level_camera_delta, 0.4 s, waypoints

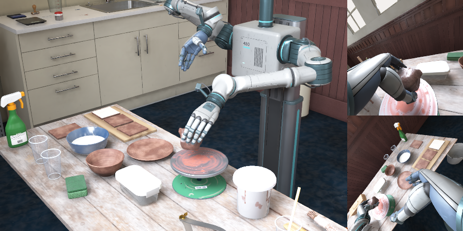R 60 497 1700, 4 44 -90, -81 54 22, 93, tips 15 -10 122, 21 103 119, 4 105 123, -13 105 119, -28 101 98. L 35 661 1340, -43 89 -17, 33 33 89, 69, tips 15 -3 123, 22 -86 123, 4 -88 123, -13 -81 120, -27 -79 107. Camera 840, -1 40 92, 100 3 0

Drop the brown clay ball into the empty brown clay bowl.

R500500500 L419455535474522505485t500483499i499514500m501507499r500504500l500501501
